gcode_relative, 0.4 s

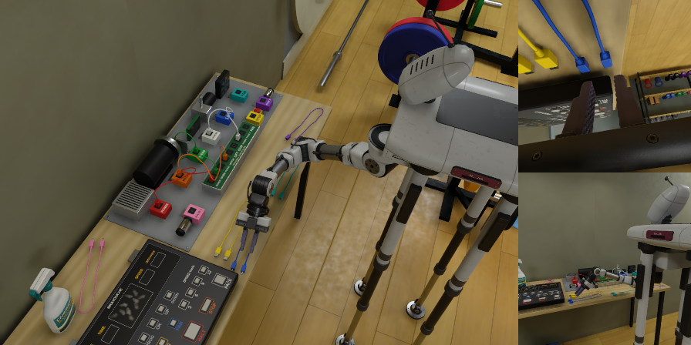R 568 406 915, -8 70 -71, -99 -11 0, 23. Base. Camera 209 1309 2415, 23 -62 -75, -92 -39 4

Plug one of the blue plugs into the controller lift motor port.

G91 G1 X-5.2 Y29.8 Z-31.7 A0.0 B0.3 C6.2 S22.7
